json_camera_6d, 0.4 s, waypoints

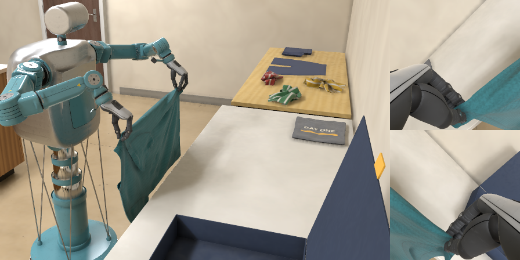R -263 20 1513, -5 92 39, 95 16 -25, 1, tips 11 36 125, 21 50 125, 4 53 127. L -81 -206 2062, -5 92 40, -96 -16 25, 2, tips 11 -35 125, 22 -50 126, 5 -54 126. Base. Camera 890, 1 -92 -39
{"right": {"position": [-0.263, 0.020, 1.513], "rotation": [0.293, -0.362, 0.885, 0.955, 0.157, -0.252], "gripper": 0.001, "thumb": [0.011, 0.036, 0.125], "index": [0.021, 0.050, 0.125], "middle": [0.004, 0.053, 0.127]}, "left": {"position": [-0.081, -0.206, 2.062], "rotation": [-0.291, 0.366, -0.884, -0.956, -0.156, 0.250], "gripper": 0.002, "thumb": [0.011, -0.035, 0.125], "index": [0.022, -0.050, 0.126], "middle": [0.005, -0.054, 0.126]}, "base": [0.000, 0.000, 0.000]}

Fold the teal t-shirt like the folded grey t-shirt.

{"right": {"position": [-0.261, 0.020, 1.513], "rotation": [0.293, -0.363, 0.885, 0.955, 0.155, -0.253], "gripper": 0.000, "thumb": [0.018, 0.068, 0.110], "index": [0.019, 0.033, 0.117], "middle": [0.005, 0.039, 0.119]}, "left": {"position": [-0.080, -0.207, 2.062], "rotation": [-0.292, 0.366, -0.884, -0.955, -0.156, 0.251], "gripper": 0.000, "thumb": [0.019, -0.069, 0.110], "index": [0.018, -0.029, 0.115], "middle": [0.005, -0.042, 0.120]}, "base": [0.000, 0.000, 0.000]}
